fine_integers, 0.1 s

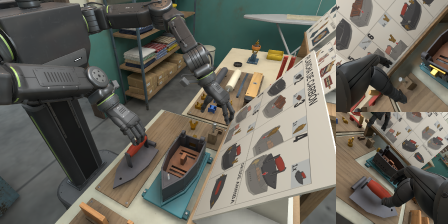R 463 -78 121, 0 0 -100, 100 4 0, 47, tips 13 9 104, 18 70 105, 3 69 105, -10 70 102, -23 71 92. L 671 121 129, 0 0 -100, -98 19 0, 81, tips 13 10 103, 20 -89 104, 5 -88 106, -8 -33 55, -18 -33 50. Base. Camera 773 -391 533, -39 69 -61, 88 47 -4
46342,-7834,12142,-21794,-22613,-1,4742,1262,942,10448,1751,6953,10546,343,6934,10535,-1044,7023,10226,-2345,7144,9181,67081,12094,12928,-20050,24184,-24,8060,1296,1029,10308,2000,-8866,10448,492,-8762,10560,-838,-3334,5499,-1811,-3286,4982,0,0,0

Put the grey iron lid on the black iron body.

46360,-7876,11882,-21795,-22614,-3,4371,1262,1242,10448,1751,6653,10546,343,6634,10535,-1044,6623,10226,-2345,6844,9181,67080,12096,12931,-20052,24186,-23,8060,1282,1086,10379,2006,-8876,10487,498,-8897,10530,-842,-3334,5501,-1741,-3292,4907,-1,-2,3
